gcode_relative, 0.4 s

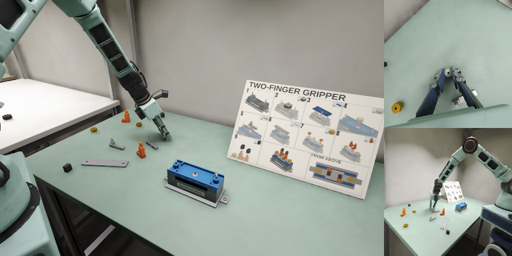R 554 286 28, 43 -8 -90, -19 -98 0, 21. Base. Camera 123 -346 460, 60 65 -47, 74 -67 1

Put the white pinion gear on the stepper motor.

G91 G1 X-20.8 Y-57.3 Z34.4 A0.0 B0.0 C0.0 S9.5
